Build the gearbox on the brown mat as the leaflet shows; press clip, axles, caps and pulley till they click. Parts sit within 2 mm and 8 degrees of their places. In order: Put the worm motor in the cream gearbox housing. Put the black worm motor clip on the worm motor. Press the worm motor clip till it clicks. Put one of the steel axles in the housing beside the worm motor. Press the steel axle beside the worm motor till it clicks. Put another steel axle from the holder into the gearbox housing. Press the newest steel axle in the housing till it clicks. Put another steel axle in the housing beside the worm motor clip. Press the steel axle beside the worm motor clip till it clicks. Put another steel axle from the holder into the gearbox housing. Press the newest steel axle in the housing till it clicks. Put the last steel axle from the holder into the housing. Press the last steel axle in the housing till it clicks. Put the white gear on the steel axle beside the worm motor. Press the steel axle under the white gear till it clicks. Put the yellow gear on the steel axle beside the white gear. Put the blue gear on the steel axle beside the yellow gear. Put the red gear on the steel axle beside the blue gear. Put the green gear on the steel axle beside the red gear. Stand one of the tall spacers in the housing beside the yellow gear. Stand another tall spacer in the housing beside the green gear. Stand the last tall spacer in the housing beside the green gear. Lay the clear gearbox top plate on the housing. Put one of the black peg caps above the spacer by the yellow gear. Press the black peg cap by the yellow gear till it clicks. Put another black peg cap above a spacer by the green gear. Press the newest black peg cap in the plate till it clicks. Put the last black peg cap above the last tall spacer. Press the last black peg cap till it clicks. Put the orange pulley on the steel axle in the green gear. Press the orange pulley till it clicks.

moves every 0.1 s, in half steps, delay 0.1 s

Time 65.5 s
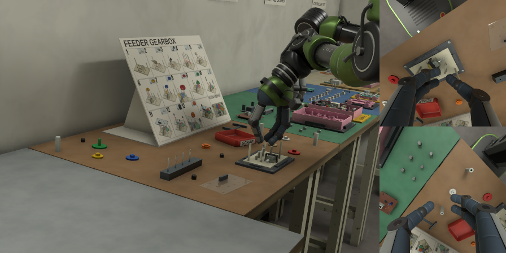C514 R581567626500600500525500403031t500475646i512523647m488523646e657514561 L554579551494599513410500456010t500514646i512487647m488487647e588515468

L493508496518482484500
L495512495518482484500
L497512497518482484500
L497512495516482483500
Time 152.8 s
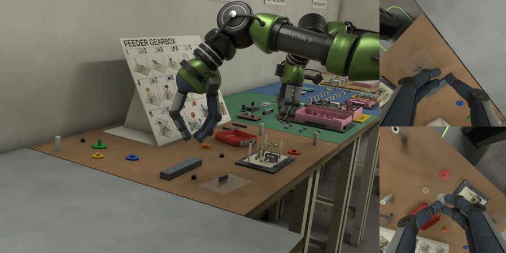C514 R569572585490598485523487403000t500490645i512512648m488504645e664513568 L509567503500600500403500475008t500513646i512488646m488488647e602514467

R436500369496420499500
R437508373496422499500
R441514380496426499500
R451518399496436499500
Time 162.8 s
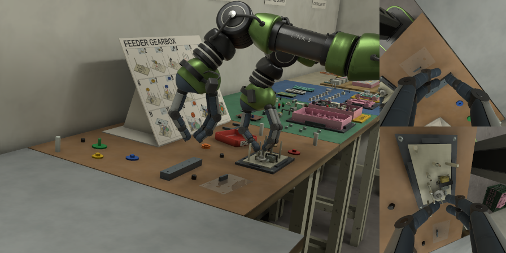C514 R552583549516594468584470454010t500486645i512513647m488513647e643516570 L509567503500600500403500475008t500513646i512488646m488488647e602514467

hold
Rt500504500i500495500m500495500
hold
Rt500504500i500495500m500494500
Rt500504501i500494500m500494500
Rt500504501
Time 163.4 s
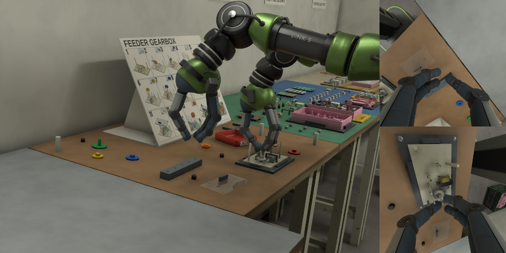C514 R552583549516594468584470454002t500490645i512509647m488509647e643516570 L509567503500600500403500475008t500513646i512488646m488488647e602514467

Rt500503500i500499500m500499500
Rt500503499i500497499m500497499
hold
Ri500495499m500497499
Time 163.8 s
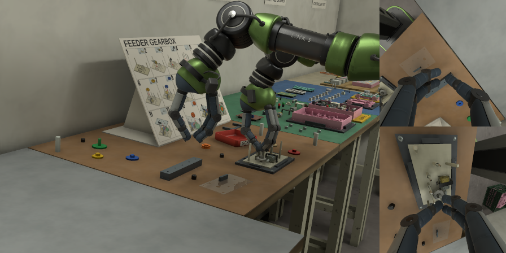C514 R552583549516594468584470454000t500493646i512507647m488505647e643516570 L509567503500600500403500475008t500513646i512488646m488488647e602514467

Rt500502499
hold
Ri500497499
hold
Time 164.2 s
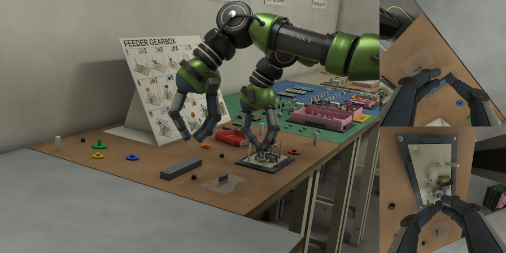C514 R552583549516594468584470454000t500493646i512505647m488503646e643516570 L509567503500600500403500475008t500513646i512488646m488488647e602514467

R502496500
hold
R502494500
hold
R502498499
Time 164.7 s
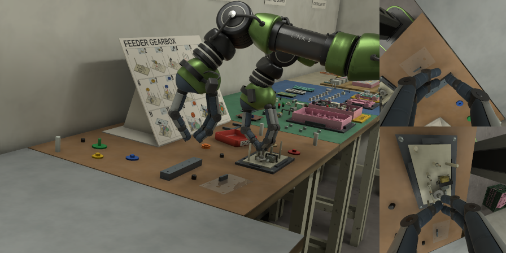C514 R552583549516594468584470454000t500493646i512505647m488503646e643516570 L509567503500600500403500475008t500513646i512488646m488488647e602514467

R503500497
hold
R503498497
R503500497
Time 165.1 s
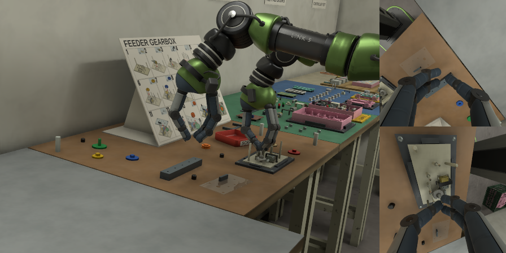C514 R552583549516594468584470454000t500493646i512505647m488503646e643516570 L509567503500600500403500475008t500513646i512488646m488488647e602514467

R503502497
hold
hold
hold
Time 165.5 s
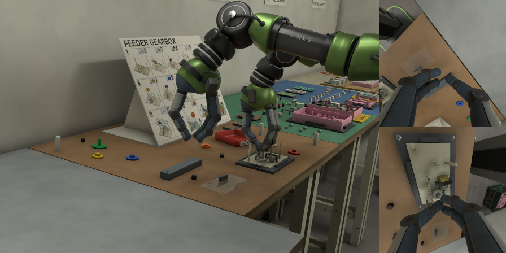C514 R552583548516594468584470454000t500493646i512505647m488503646e643516570 L509567503500600500403500475008t500513646i512488646m488488647e602514467

Rt500501500i500498499m500499500
Rt500499500i500499500m500499500
Rt500498500i500502500m500502500
Rt500497500i500503500m500503500
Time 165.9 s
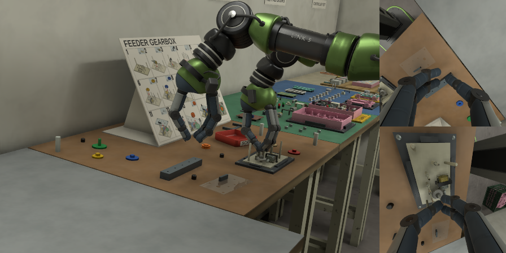C514 R552583548516594468584470454000t500492646i512505648m488503647e643516570 L509567503500600500403500475008t500513646i512488646m488488647e602514467

Rt500496500i500504500m500505500
Rt500495500i500507500m500507500
Rt500497500i500505500m500506500
Ri500503499
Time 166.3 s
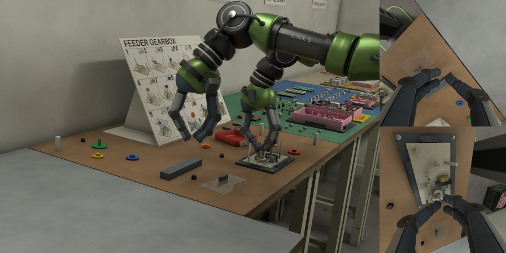C514 R552583548516594468584470454005t500487646i512510647m488509646e643516570 L509567503500600500403500475008t500513646i512488646m488488647e602514467

hold
hold
hold
hold
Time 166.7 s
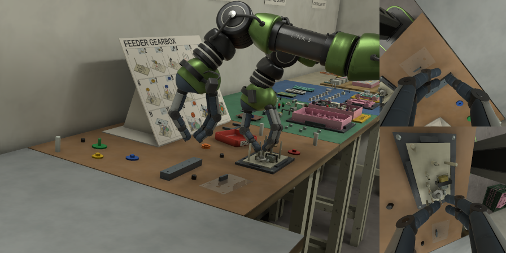C514 R552583548516594468584470454008t500487646i512512647m488512647e643516570 L509567503500600500403500475008t500513646i512488646m488488647e602514467

R502492499505500503500
R505486497510500509500
R505484495515500514500
R505484495519502515500
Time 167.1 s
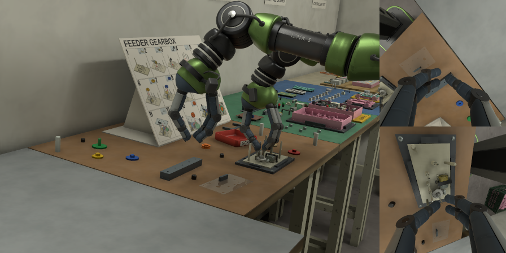C514 R552582548513595472584474453008t500487646i512512647m488512647e644516571 L509567503500600500403500475008t500513646i512488646m488488647e602514467

R505486495519502515500
R505486495521502516500
R508488494518502517500
R510490494520502517500
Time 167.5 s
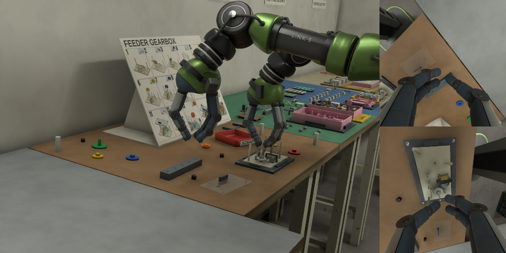C514 R552580548504598482586487450008t500487646i512512647m488512647e647516572 L509567503500600500403500475008t500513646i512488646m488488647e602514467

R512492495518502517500
R511492497520502517500
R513496497520502517500
R515500498520504517500
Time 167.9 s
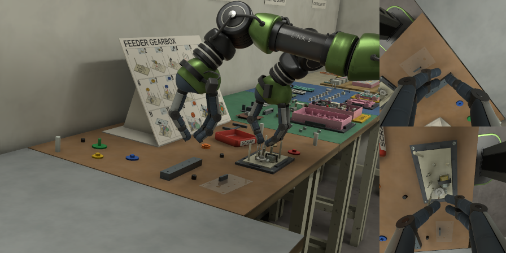C514 R554578547494600494585502448008t500487646i512512647m488512647e651515574 L509567503500600500403500475008t500513646i512488646m488488647e602514467

R516502496522504518500
R516504496522504518500
R514504495521502516500
R511506497519502515500
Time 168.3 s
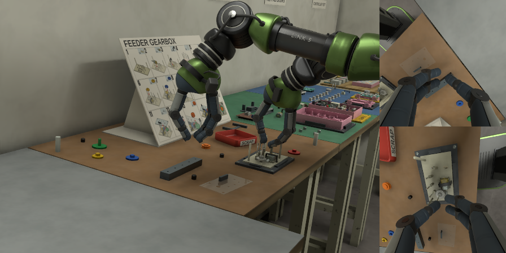C514 R556579547484598507583517448008t500487646i512512647m488512647e653515576 L509567503500600500403500475008t500513646i512488646m488488647e602514467

hold
R504502499507500506500
hold
hold
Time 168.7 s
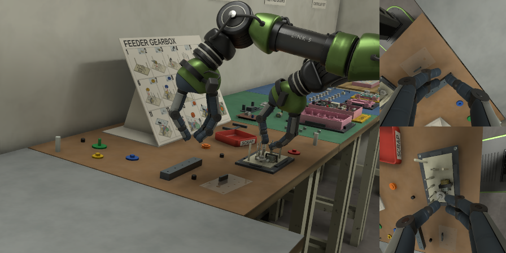C514 R557579547478597513582526449008t500487646i512512647m488512647e653515578 L509567503500600500403500475008t500513646i512488646m488488647e602514467

hold
R500502500
R500506500
R502514500
R504522501
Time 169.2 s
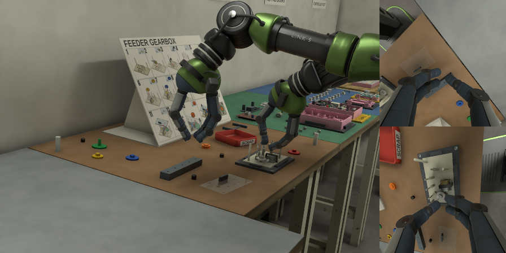C514 R556580547478597514582526449008t500487646i512512647m488512647e653515578 L509567503500600500403500475008t500513646i512488646m488488647e602514467

R506532501
R505540503
R507540504
hold
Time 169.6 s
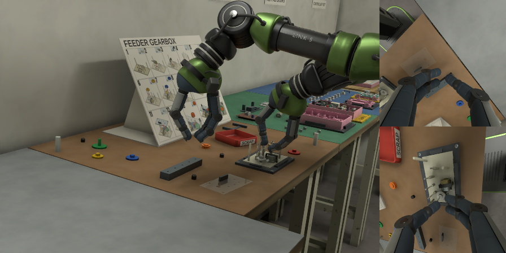C514 R556581547476596514581528449008t500487644i512512647m488512647e653515578 L509567503500600500403500475008t500513646i512488646m488488647e602514467

R507538506
Rt500501502
hold
Rt500502503
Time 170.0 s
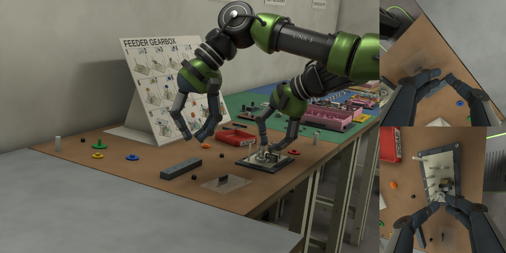C514 R556581546475596515581529449009t500486644i512512647m488512647e653515578 L509567503500600500403500475008t500513646i512488646m488488647e602514467

R507536506 L496500501t500503500i500497501m500497500
R507526506 L483502510500504500500
R505514505 L468504521500508500500
R503502505t500502502 L443508537500512498500i500498500
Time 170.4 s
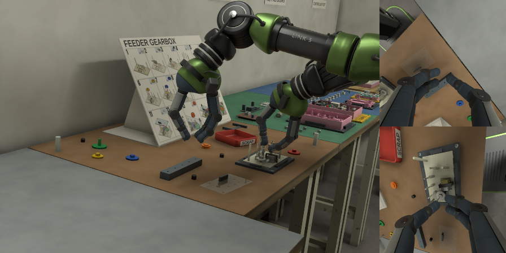C514 R556580546475596515581529449009t500486646i512512647m488512647e653515578 L508567503500600500403500476012t500516646i512486647m488486647e602514467

R501490504 L423510551500516498500m500499500
R501480502 L409512560500520498500
R501470502 L402514564500524500500
R506462510499502498500t500500499 L399516566500524500500
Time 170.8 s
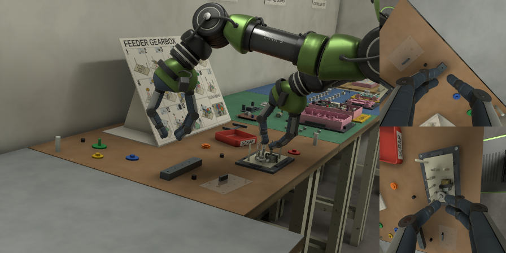C514 R556579547478597514582526449007t500488647i512512647m488512647e654515578 L495569512501600500401501485014t500516646i512485647m488485647e591516473

R512460526499506498500t500499498 L399518566500524500500
R521462557497514495500 L401520566500524500500
R528466585496524493500 L401522566500524500500
R535470610494530492500 L402524564500524500500
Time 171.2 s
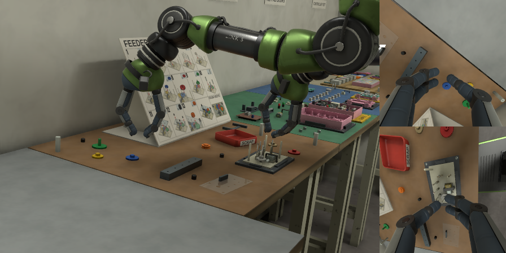C514 R558572552480597513580524445008t500487645i512512647m488512647e656514579 L478573523502600499400502500014t500516646i512485647m488485647e573514482

R540474621494534492500 L402526564500524500500
R543478626494536492500 L411526558500522500500
R542482628492538492500 L423526551500520500500
R544486630492538492500 L441522537500514500500
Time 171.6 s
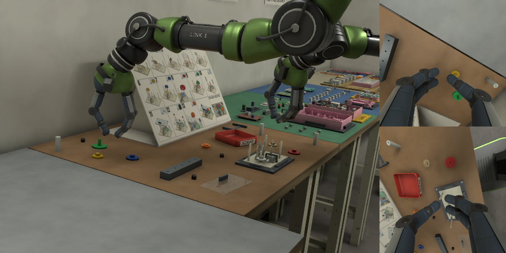C514 R565568573488599512569517429008t500487645i512512647m488512647e665513578 L462577533502600498401503513014t500516646i512485647m488485647e556509491

R544488630492536492500 L458518527500510500500
R544492630492536492500 L476510515
R542492630491536494500
R542496630491538494500
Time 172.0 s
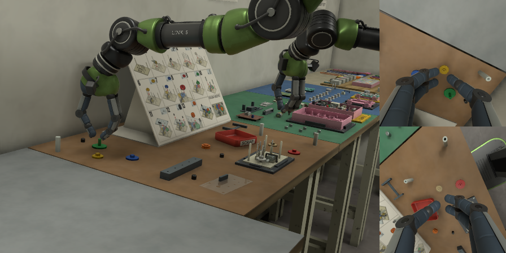C514 R572566595495600508553509415008t500487645i512512647m488512647e670512569 L454581538503600498402503519014t500516646i512485647m488485647e545503497

R542498630491536496500
R540500621493534496500
R535504608493530496500
R527506583495522497500
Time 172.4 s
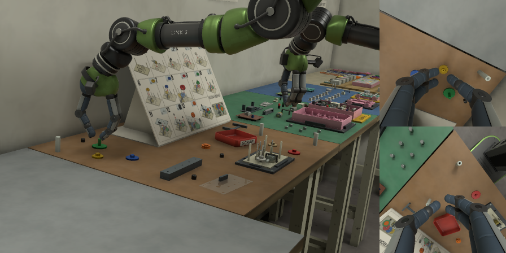C514 R578566616498600502534503406008t500487645i512512647m488512647e664513561 L454581538503600498402503519014t500516646i512485647m488485647e545503497

R518508558497516497500
R512506534
hold
hold
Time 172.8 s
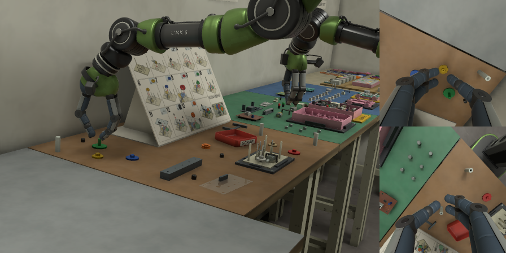C514 R581567626500600500526500403008t500487645i512512647m488512647e658514560 L454581538503600498402503519014t500516646i512485647m488485647e545503497

hold
hold
L502500500500502500500
hold
L503512505
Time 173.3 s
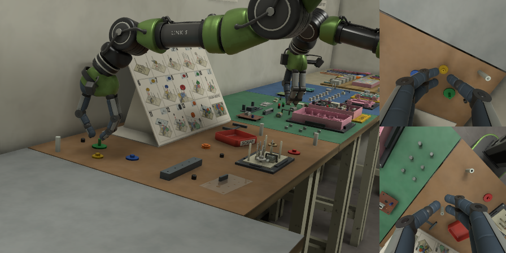C514 R581567626500600500525500403008t500487645i512512647m488512647e657514560 L454581538503600498402503519014t500516646i512485647m488485647e545503497

L504524509
L505536512
L503538513
L504538509
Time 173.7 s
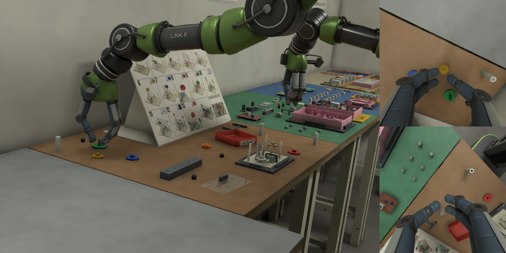C514 R581567626500600500525500403008t500487645i512512647m488512647e657514560 L455585539503600498402503520014t500516646i512485647m488485647e543502498

L503534505
L502530500
L502524499
L500514498
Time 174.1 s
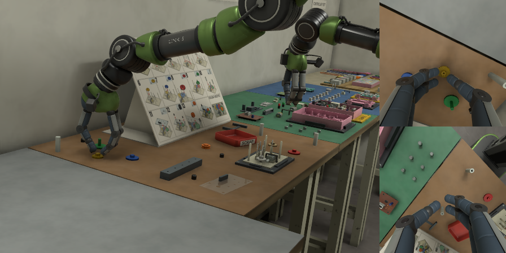C514 R581567626500600500525500403008t500487645i512512647m488512647e657514560 L455591541503600498402503520014t500516646i512485647m488485647e540500500

L502508499
hold
hold
hold
hold
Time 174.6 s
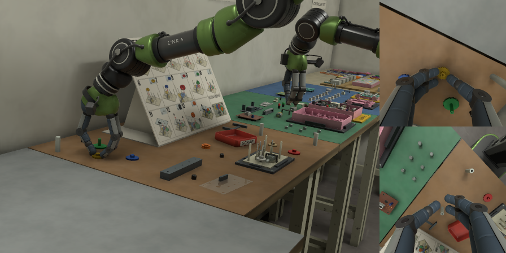C514 R581567626500600500525500403008t500487645i512512647m488512647e657514560 L455592540502600498402503520014t500516646i512485647m488485647e539498501

Lt500495500i500505500m500505500
Lt500497499i500502499m500502499
Lt500494497i500505498m500505498
Lt500494497i500505498m500505498
L502498499m500504499
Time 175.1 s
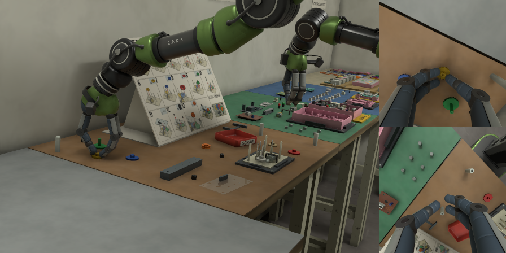C514 R581567626500600500525500403008t500487645i512512647m488512647e657514560 L455592541502600498402503520008t500513645i512487646m488488646e539498501

L502494499t500496499
L502488499
L502478499
L500468498
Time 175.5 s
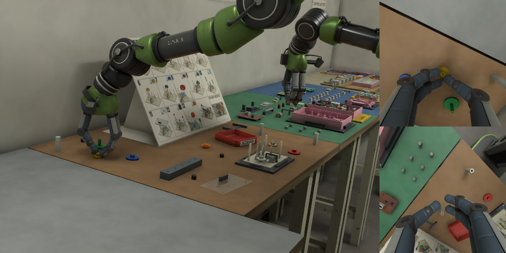C514 R581567626500600500525500403008t500487645i512512647m488512647e657514560 L455592540503600498402503520004t500511644i512487646m488492645e540499501

L502464499
L500466498
L502478499
hold
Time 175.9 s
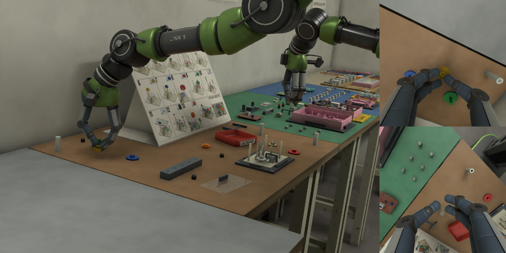C514 R581567626500600500525500403008t500487645i512512647m488512647e657514560 L455587540502600498402503520004t500511644i512487646m488492645e542501499

hold
hold
L506484501500496500500
L512472501500492500500
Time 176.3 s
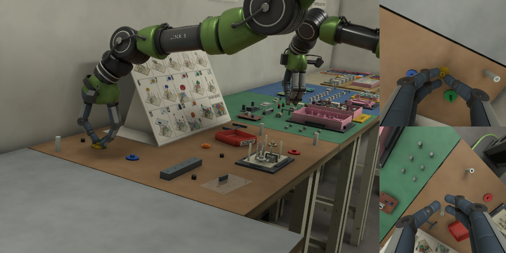C514 R581567626500600500525500403008t500487645i512512647m488512647e657514560 L455586540503600498402503520004t500511644i512487646m488492645e543501499

L522464501500478500500
L533466502500464500500
L545468503500446500500
L556470506500434500500
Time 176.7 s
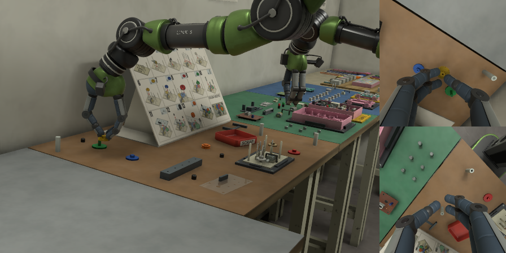C514 R581567626500600500525500403008t500487645i512512647m488512647e657514560 L458580541503600499400503506004t500511644i512487646m488492645e546503498

L566472506500424500500
L572476508500418500500
L574480508500416498500
L576482509500416498500
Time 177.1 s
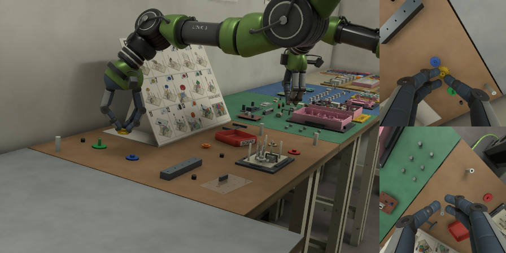C514 R581567626500600500525500403008t500487645i512512647m488512647e657514560 L469576542503600500407503463004t500511644i512487646m488492645e553506499

L577486507499416498500
L579486507499416498500
L579490507500416498500
L580490510500416498500
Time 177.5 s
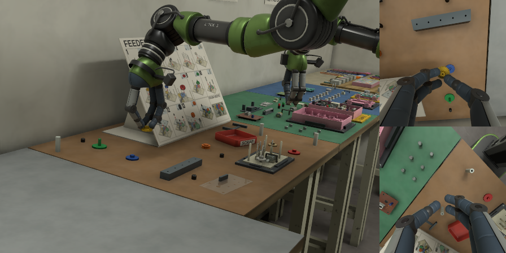C514 R581567626500600500525500403008t500487645i512512647m488512647e657514560 L482574544503600502435504424004t500511644i512487646m488492645e557507500

L581492508504416499500
L581494508510420502500
L583496504522426510500
L583496504534434519500
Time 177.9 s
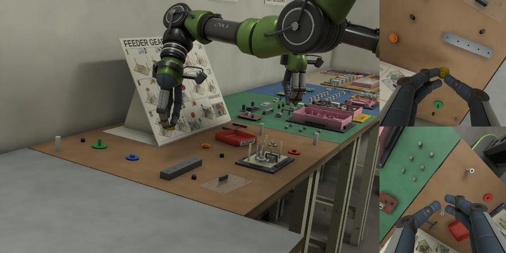C514 R581567626500600500525500403008t500487645i512512647m488512647e657514560 L495572545500600507478506403004t500511644i512487646m488492645e561509500

L582496502542434521500
L578496503543432517500
L571498503543428509500
L567500504539426501500
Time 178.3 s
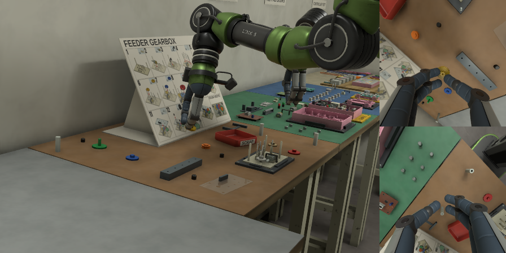C514 R582567626500600500525500403008t500487645i512512647m488512647e657514560 L508572547482595526514528405004t500511644i512487646m488492645e574514488

L565502504535424492500
L563500505530422487500
L561500505526422480500
L559500504520422476500
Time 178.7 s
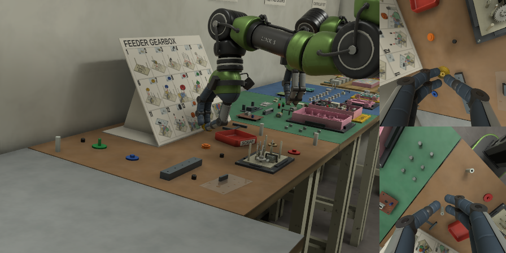C514 R581567626500600500525500403008t500487645i512512647m488512647e657514561 L519572548471590534553544428004t500511644i512487646m488492645e583515479

L561502505514424470500
L560502507508424467500
L564502508501424463500
L566504508493426461500
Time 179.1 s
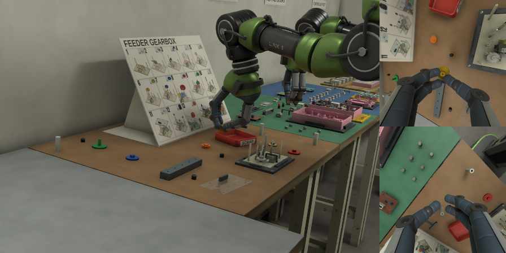C514 R581567626500600500525500403008t500487645i512512647m488512647e657514561 L529572549472592528585537463004t500511644i512487646m488492645e586516476

L572506510485428459500
L574508510479432460500
L574512510477436468500
L568514509479440476500
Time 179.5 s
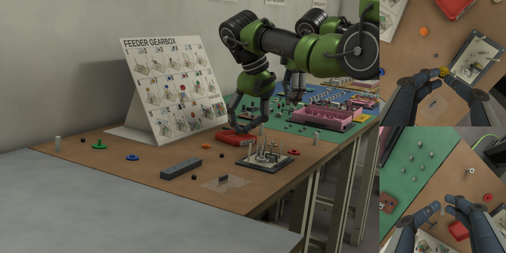C514 R581567626500600500525500403008t500487645i512512647m488512647e657514561 L541574551486598511599514500004t500511644i512487646m488492645e585516477

L556516506487448486500
L543514502494456492500
L527512500499468498500
L516510500500478500500
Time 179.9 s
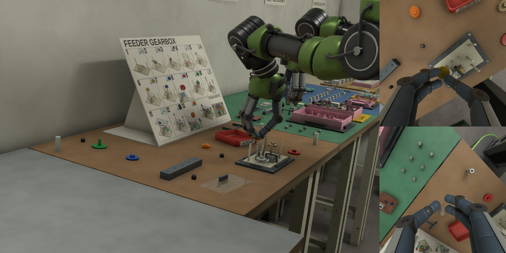C514 R581567626500600500525500403008t500487645i512512647m488512647e657514561 L550576552493600500596507528004t500511644i512487646m488492645e586516476

L509506498502488500500
hold
hold
hold
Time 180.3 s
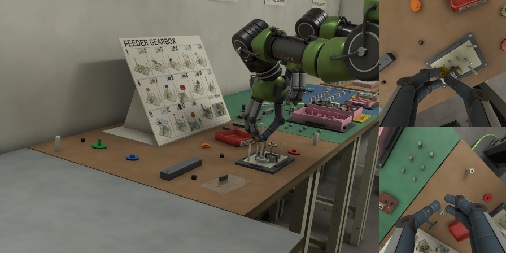C514 R581567626500600500525500403008t500487645i512512647m488512647e657514561 L551577552493600500593507535004t500511644i512487646m488492645e587516475

L502502500500500500500
L502504500
L502504500
L500504498
L501506496
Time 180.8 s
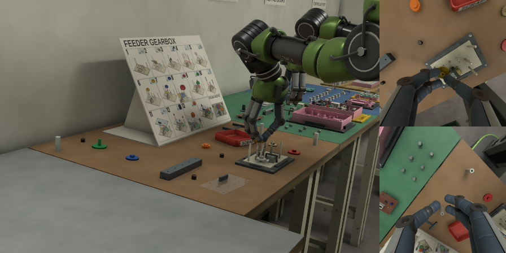C514 R581567626500600500525500403008t500487645i512512647m488512647e657514561 L551578552493600499593507535004t500511644i512487646m488492645e587516475

L501508496
L503510497
L502510499
hold
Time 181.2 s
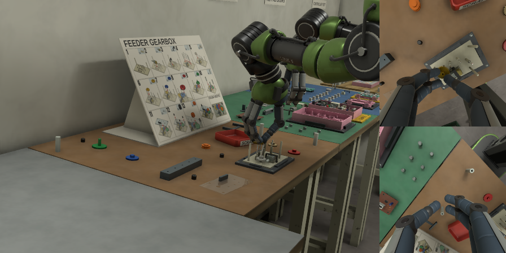C514 R581567626500600500525500403008t500487645i512512647m488512647e657514561 L551579552493600500593507535004t500510644i512487646m488492645e587516475

hold
hold
L501498496
L501490496
